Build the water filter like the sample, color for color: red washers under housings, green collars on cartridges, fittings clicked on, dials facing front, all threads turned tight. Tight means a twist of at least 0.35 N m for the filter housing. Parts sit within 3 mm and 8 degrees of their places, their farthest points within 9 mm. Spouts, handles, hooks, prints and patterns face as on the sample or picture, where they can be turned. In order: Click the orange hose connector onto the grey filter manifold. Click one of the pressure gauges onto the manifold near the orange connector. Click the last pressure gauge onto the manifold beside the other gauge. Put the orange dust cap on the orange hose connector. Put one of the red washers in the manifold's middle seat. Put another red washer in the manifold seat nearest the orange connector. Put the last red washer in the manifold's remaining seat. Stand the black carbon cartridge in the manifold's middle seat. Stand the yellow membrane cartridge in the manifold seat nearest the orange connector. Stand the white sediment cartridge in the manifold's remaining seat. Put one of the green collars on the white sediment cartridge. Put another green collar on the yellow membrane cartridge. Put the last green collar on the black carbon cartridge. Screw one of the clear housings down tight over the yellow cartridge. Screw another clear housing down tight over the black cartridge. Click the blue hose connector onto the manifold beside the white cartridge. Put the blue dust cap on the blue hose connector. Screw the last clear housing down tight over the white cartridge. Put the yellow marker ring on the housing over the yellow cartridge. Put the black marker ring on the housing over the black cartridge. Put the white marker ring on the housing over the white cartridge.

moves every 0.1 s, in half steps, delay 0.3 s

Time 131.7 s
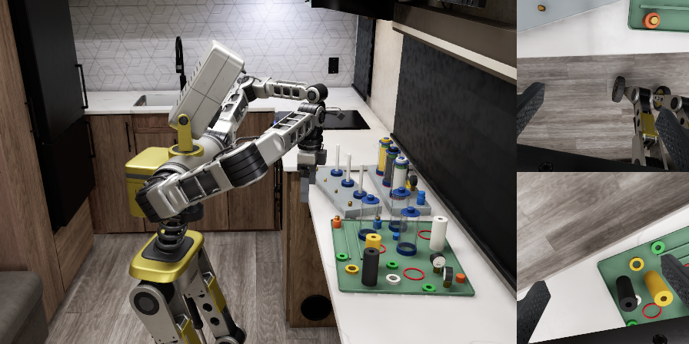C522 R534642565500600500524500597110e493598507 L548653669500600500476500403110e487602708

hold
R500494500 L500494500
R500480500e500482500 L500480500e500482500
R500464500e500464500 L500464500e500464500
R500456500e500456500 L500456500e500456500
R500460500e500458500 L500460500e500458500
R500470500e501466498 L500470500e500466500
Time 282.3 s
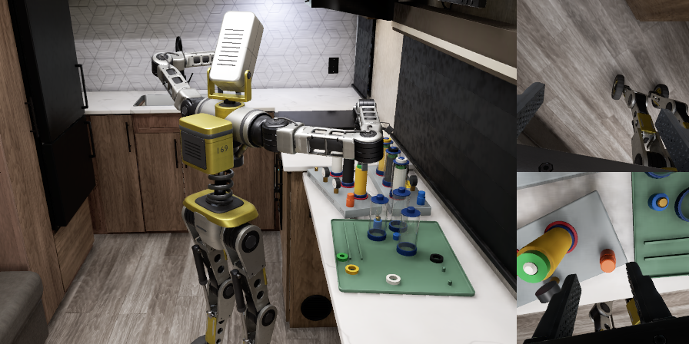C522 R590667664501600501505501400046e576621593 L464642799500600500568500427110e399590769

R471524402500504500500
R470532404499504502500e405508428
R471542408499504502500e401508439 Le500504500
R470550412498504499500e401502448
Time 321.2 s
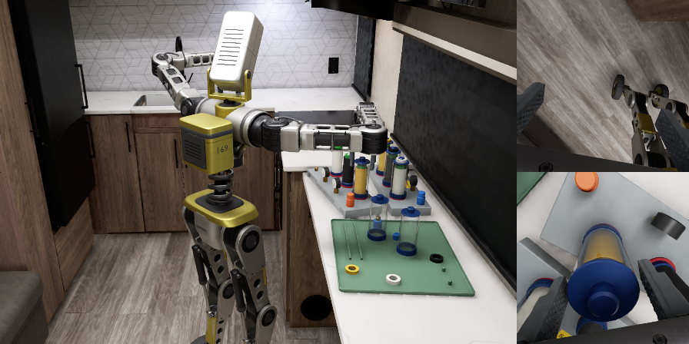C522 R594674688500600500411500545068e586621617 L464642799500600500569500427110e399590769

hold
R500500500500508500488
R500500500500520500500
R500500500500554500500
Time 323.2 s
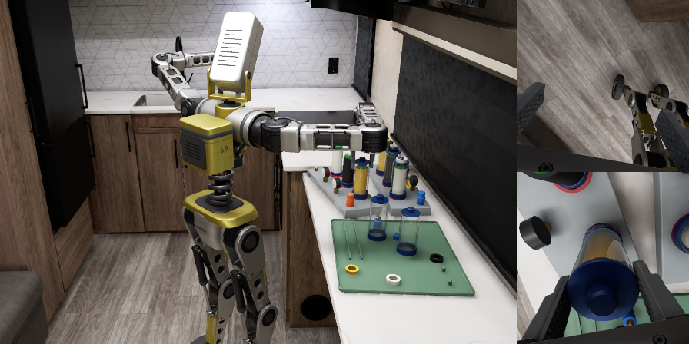C522 R594674688500600500599500488059e586620617 L464642799500600500568500427110e399590769

R500500500500610500500e500496500
R501500498500612500500
R500500500500608500500
R500500500500582500500
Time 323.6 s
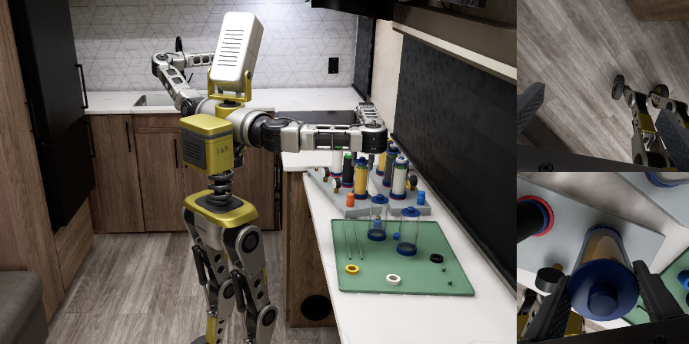C522 R594674688500600500561500421059e586621617 L464642799500600500568500427110e399590769

R502500501500556500500
R500500500500496500507
hold
hold
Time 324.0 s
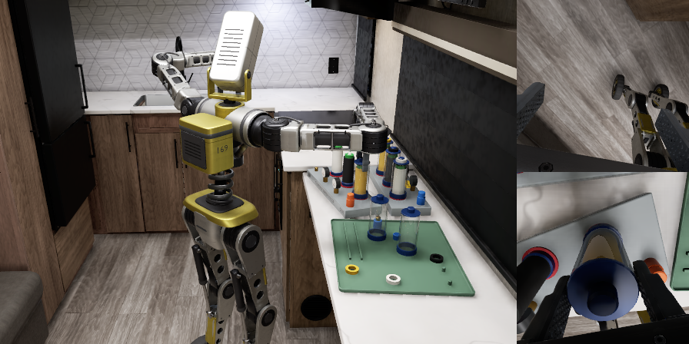C522 R594674688500600500506500400059e586621617 L464642799500600500568500427110e399590769

hold
hold
R498500499500512500500
R498500499500526500500
R500500500500522500500
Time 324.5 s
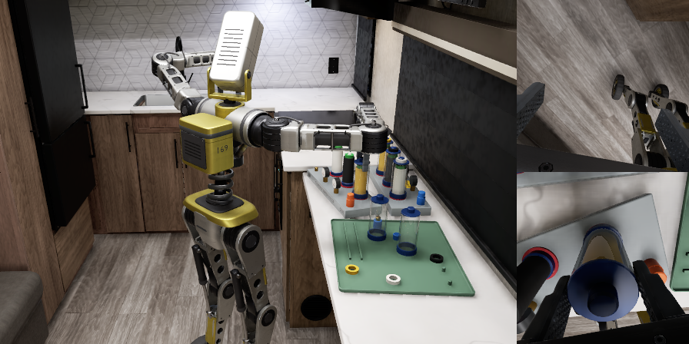C522 R594674688500600500515500401059e586621617 L464642799500600500568500427110e399590769

R500500500500510500500
hold
hold
R500500500500506500490
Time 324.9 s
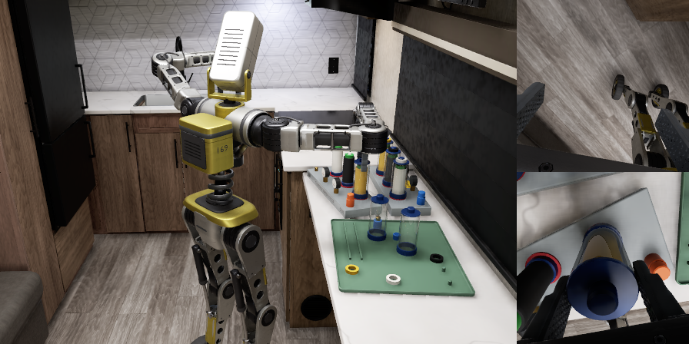C522 R594674688500600500504500400059e586621617 L464642799500600500569500427110e399590769

hold
R500500500500508500500
R500500500500510500500
hold
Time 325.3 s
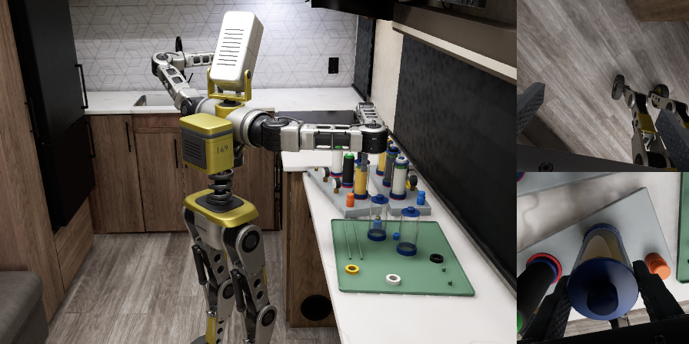C522 R594674688500600500503500400058e586621617 L464642799500600500568500427110e399590769

hold
R500500500500508500514
hold
hold
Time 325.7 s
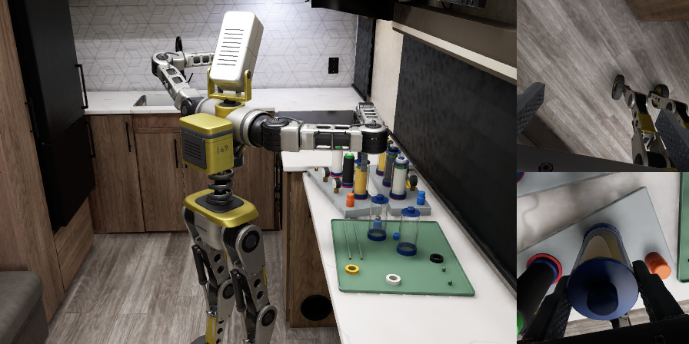C522 R594674688500600500502500400058e586621617 L464642799500600500568500427110e399590769

hold
R500498500
R500486500
R501468498
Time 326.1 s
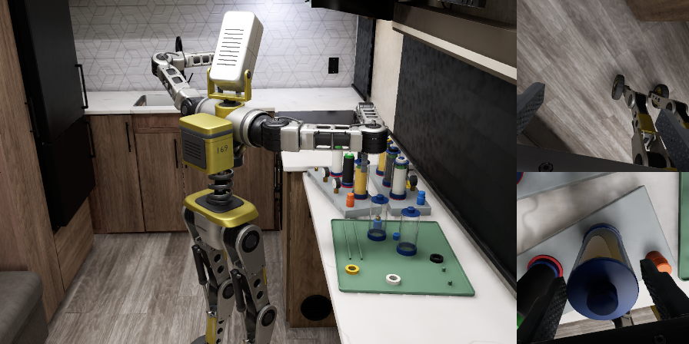C522 R594674688500600500499500400072e586621617 L464642799500600500568500427110e399590769

R501446490500496500500
R502432478500490500500
R502444459500482500500
R503466440500476500500
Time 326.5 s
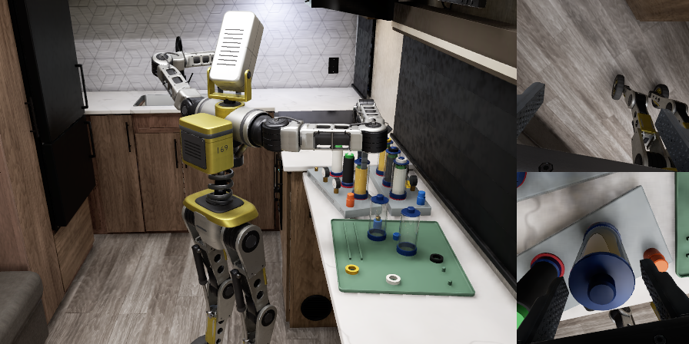C522 R594667688500600500500500400072e586619616 L464642799500600500568500427110e399590769

R505486426500470500500
R506498418500466500500
R504510416499464502500
R504516418498464501500
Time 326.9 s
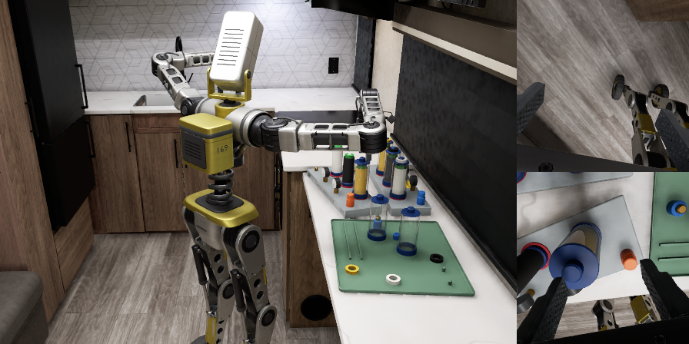C522 R595659676500600500517500401072e583618606 L464642799500600500568500427110e399590769

R506518418498464499500
R506520416500464500500
R504520416500464500500
R504520418500464500500
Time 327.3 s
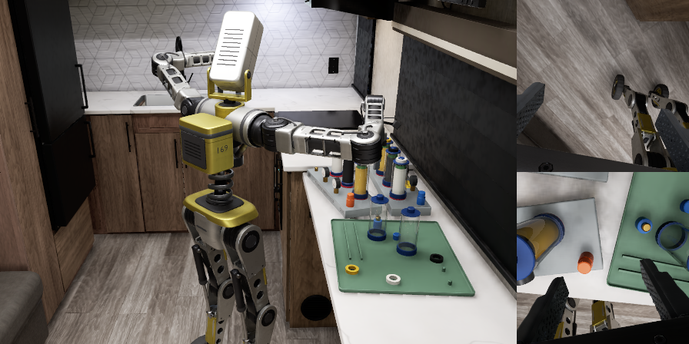C522 R596662658500600500542500409072e575620591 L464642799500600500569500427110e399590769

R506520418500464500500
R505520420500466500500
R505518428498470499500e453512463 Le500500500
R503514442498474499500
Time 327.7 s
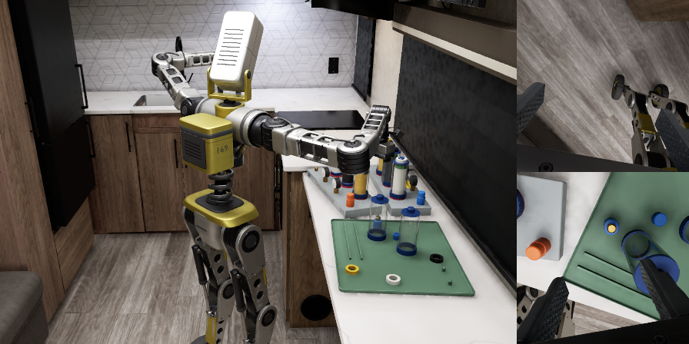C522 R597666640500600500565500424072e563622577 L464642799500600500569500427110e399590769

R503510461500482500500
R501508475500490500500
R502504488
R501500496500498500500
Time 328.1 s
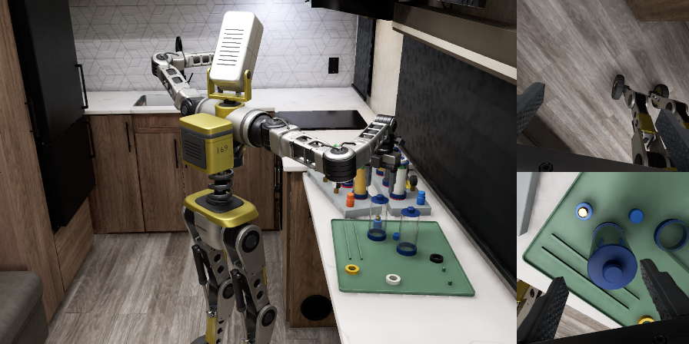C522 R598669627500600500578500437072e554624571 L464642799500600500568500427110e399590769

hold
hold
R498516501
R498534501
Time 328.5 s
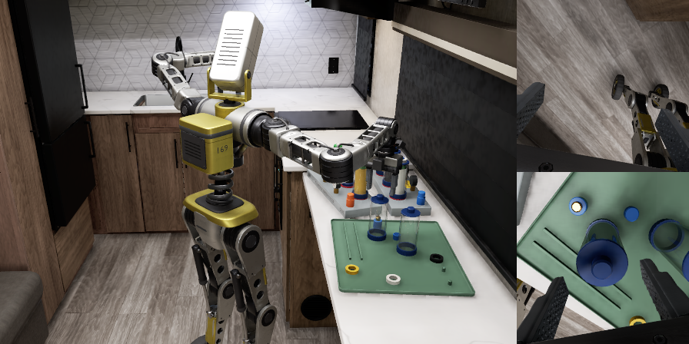C522 R598670626500600500579500439072e553624570 L464642799500600500568500427110e399590769

R500550500
R501558498
R498548499
R498532499
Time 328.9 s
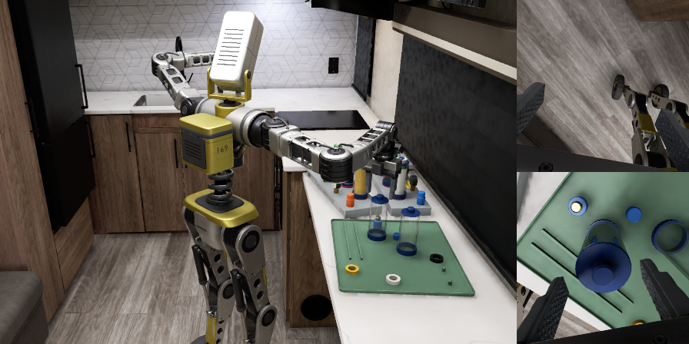C522 R598676626500600500579500439072e553624570 L464642799500600500568500427110e399590769

hold
R500504500
hold
R500500500
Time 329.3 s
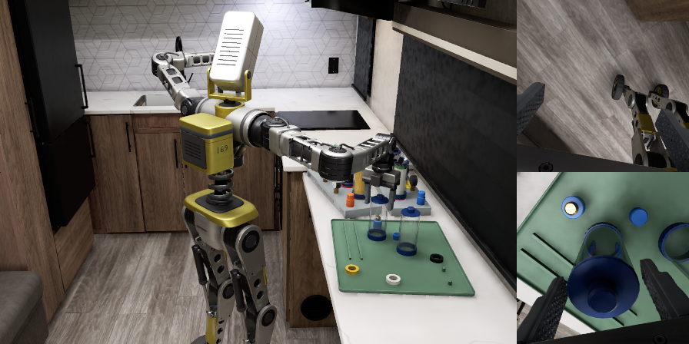C522 R598684626500600500579500439072e552623570 L464642799500600500568500427110e399590769

R500500500500500500479
hold
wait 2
R500496500
R502482501500500500491
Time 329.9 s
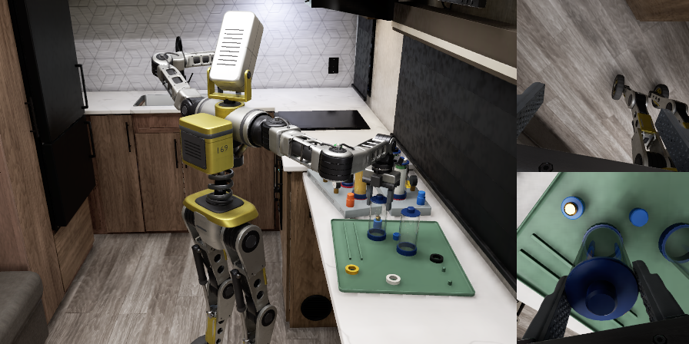C522 R598684626500600500579500439058e552623570 L464642799500600500568500427110e399590769

R504462501500498500500
R509438505500494500500
R516422509500486500500
R526430516500476500500
R537446523500468500500
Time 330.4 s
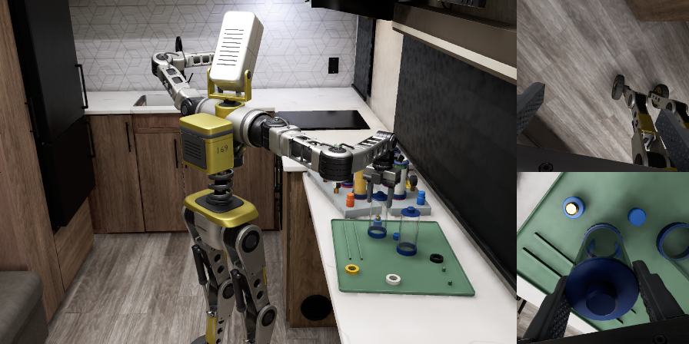C522 R598678626500600500580500440058e553623570 L464642799500600500568500427110e399590769

R543460525498464499500
R544466528498462499500
R541468529500460500500
R541468531500460500500
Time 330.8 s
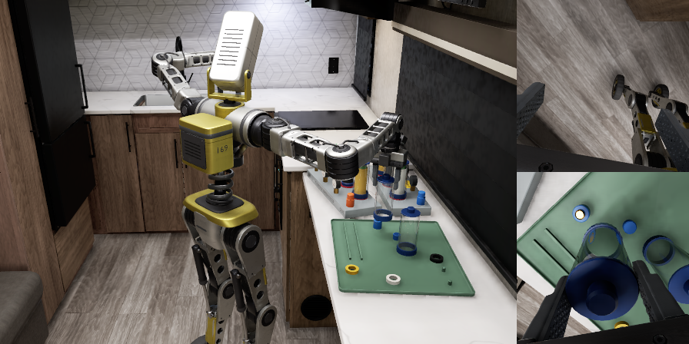C522 R604664630500600500590500456058e561622576 L464642799500600500568500427110e399590769

R540468533500462500500
R540466535500462500500
R538468534501462498500
R537468536501462498500e531484545
